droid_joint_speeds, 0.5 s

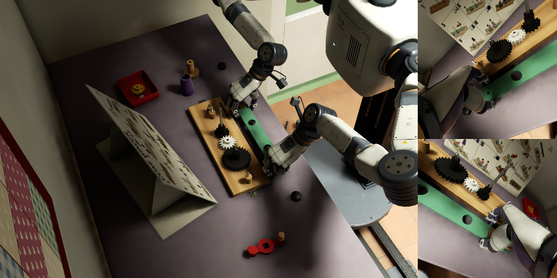R joints 80 39 -101 135 36 -89 100, 421 -94 24, 0 0 -100, 100 0 0, 37, tips 15 20 124, 23 72 125, 6 72 125, -10 40 61, -21 40 55. L joints 97 49 -120 139 35 -75 102, 423 157 25, 0 0 -100, -100 1 0, 37, tips 15 -19 124, 24 -71 125, 7 -71 125, -10 -40 63, -21 -39 57. Torso joints 614. Base. Camera 866 853 1252, -19 -57 -80, -92 39 -6

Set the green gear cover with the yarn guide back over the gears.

[0.05, 0.00, 0.05, 0.03, 0.09, -0.03, -0.02, 0.77, 0.000, 0.000, 0.000, 0.000, 0.000, 0.000, 0.000, 0.000, 0.000, 0.000, 0.002, -0.006, -0.001, 0.000, -0.005, 0.09, 0.02, 0.02, 0.03, 0.10, -0.01, -0.03, 0.77, 0.000, 0.000, 0.000, 0.000, 0.000, 0.000, -0.001, 0.005, -0.002, 0.000, 0.000, -0.009, -0.001, -0.002, -0.007, -0.001, 0.000, 0.000, 0.000]
